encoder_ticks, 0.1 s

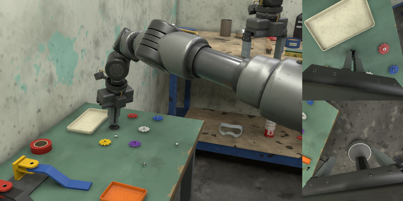R joints 137 -8 -110 87 -64 48 -172, 455 47 266, 0 0 -100, 0 -100 0, 110. L joints 99 23 -128 42 -60 25 124, 726 405 29, 21 3 -98, 14 -99 0, 7. Torso joints 623. Camera -227 740 523, 82 -41 -39, -44 -90 1
3607,1961,794,3041,1317,2591,87,110,3174,2312,591,2524,1363,2329,3463,7,623

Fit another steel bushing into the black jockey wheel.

3607,1961,794,3041,1317,2591,86,110,3168,2311,591,2520,1366,2328,3463,6,623
